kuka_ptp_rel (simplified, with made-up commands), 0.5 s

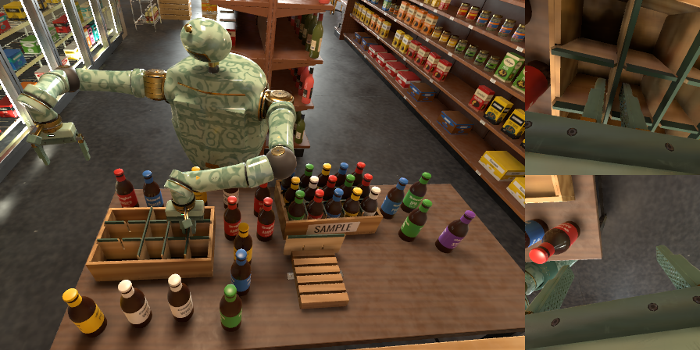R joints 110 72 -88 107 141 -125 50, 445 -384 269, 0 1 -100, 50 -87 -1, 110. L joints 99 19 -104 93 117 -91 120, 486 54 113, 0 0 -100, 33 -94 0, 20. Torso joints 296. Base. Camera 1008 396 898, -73 -15 -66, -26 96 6

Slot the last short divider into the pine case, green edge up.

R: PTP_REL {A1 -1.97, A2 -0.11, A3 0.52, A4 -0.19, A5 -1.60, A6 1.28, A7 -0.98}
L: PTP_REL {A1 -0.62, A2 -0.17, A3 0.04, A4 -0.56, A5 -0.15, A6 0.05, A7 -0.36}
SET_torso({t1 6.9})
